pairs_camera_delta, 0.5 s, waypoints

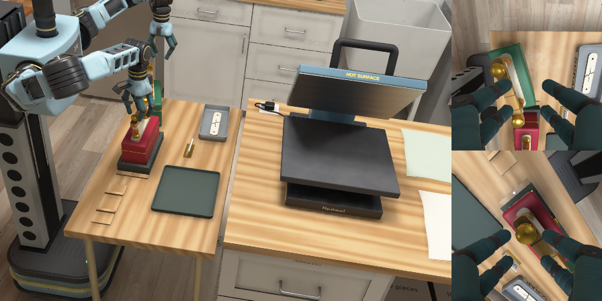R -285 -126 1541, -9 78 61, -71 -48 52, 36, tips 19 -26 131, 19 26 131, -19 25 131, -19 -25 131. L -245 -371 1787, -8 78 62, 99 15 -5, 35, tips 18 26 131, 19 -25 131, -19 -25 131, -19 25 131. Base. Camera 1090, 9 -78 -61

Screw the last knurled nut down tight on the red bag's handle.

R: position x=-20 y=-4 z=+3 rotation rx=+6.0 ry=-54.4 rz=-42.6 thumb thumb_x=+0 thumb_y=+0 thumb_z=+0 index index_x=+0 index_y=+0 index_z=+0 middle middle_x=+0 middle_y=+0 middle_z=+0 ring ring_x=+0 ring_y=+0 ring_z=+0 | L: position x=+0 y=+0 z=+0 thumb thumb_x=+0 thumb_y=-1 thumb_z=+0 index index_x=+0 index_y=+0 index_z=+0 middle middle_x=+0 middle_y=+0 middle_z=+0 ring ring_x=+0 ring_y=+0 ring_z=+0 | base forward=+0 left=+0 turn_left=+0.0
